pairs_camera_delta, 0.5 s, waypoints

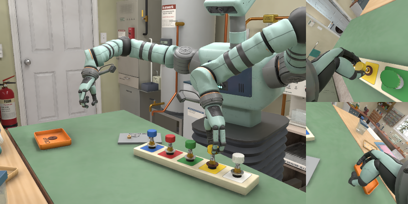R -231 20 1124, 16 98 15, -43 21 -88, 14, tips 14 20 90, 14 58 92, 6 36 62. L 166 125 838, 0 97 24, -25 -23 94, 21, tips 12 -23 104, 20 -56 106, 5 -55 105. Base. Camera 1263, 0 -97 -23

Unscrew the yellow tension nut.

R: position x=-1 y=+0 z=+1 rotation rx=-0.1 ry=+0.0 rz=-0.1 grip=+1 thumb thumb_x=+0 thumb_y=-1 thumb_z=+0 index index_x=+0 index_y=+0 index_z=+0 middle middle_x=+0 middle_y=+0 middle_z=+0 | L: position x=-2 y=-1 z=-1 rotation rx=-0.4 ry=-32.2 rz=-7.7 grip=+2 thumb thumb_x=-1 thumb_y=+1 thumb_z=+0 index index_x=-1 index_y=+0 index_z=+0 middle middle_x=+0 middle_y=-2 middle_z=+0 | base forward=+0 left=-1 turn_left=+0.0
